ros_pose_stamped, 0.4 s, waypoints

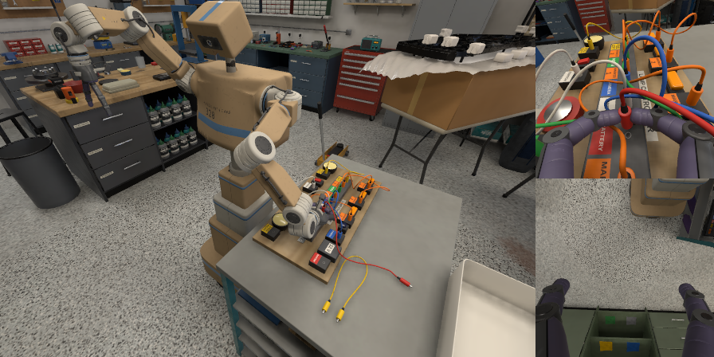R 429 -290 1225, 2 0 -100, 0 100 0, 126, tips 0 -74 146, 0 74 147. L 79 502 905, -90 -7 -42, -5 100 -7, 8, tips 0 13 130, 0 -11 130. Base. Camera 744 729 1551, -64 -48 -60, -60 80 0
right_pose: {position: {x: 0.4293, y: -0.2897, z: 1.2247}, orientation: {x: 0.001, y: 1.000, z: -0.001, w: 0.011}}
right_gripper: {position: 0.1261}
right_thumb: {thumb_x: 0.0000, thumb_y: -0.0744, thumb_z: 0.1461}
right_index: {index_x: 0.0000, index_y: 0.0737, index_z: 0.1467}
left_pose: {position: {x: 0.0789, y: 0.5018, z: 0.9052}, orientation: {x: 0.000, y: -0.843, z: 0.042, w: 0.536}}
left_gripper: {position: 0.0075}
left_thumb: {thumb_x: 0.0000, thumb_y: 0.0131, thumb_z: 0.1303}
left_index: {index_x: 0.0000, index_y: -0.0110, index_z: 0.1302}
base: {forward: 0.0000, left: 0.0000, turn_left: 0.000}

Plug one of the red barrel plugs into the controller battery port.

right_pose: {position: {x: 0.4292, y: -0.2897, z: 1.2247}, orientation: {x: 0.001, y: 1.000, z: -0.001, w: 0.011}}
right_index: {index_x: 0.0000, index_y: 0.0736, index_z: 0.1467}
left_pose: {position: {x: 0.0875, y: 0.5030, z: 0.9045}, orientation: {x: 0.001, y: -0.843, z: 0.042, w: 0.536}}
left_gripper: {position: 0.0000}
left_thumb: {thumb_x: 0.0000, thumb_y: 0.0029, thumb_z: 0.1234}
left_index: {index_x: 0.0000, index_y: 0.0049, index_z: 0.1211}
base: {forward: -0.0002, left: 0.0000, turn_left: 0.000}
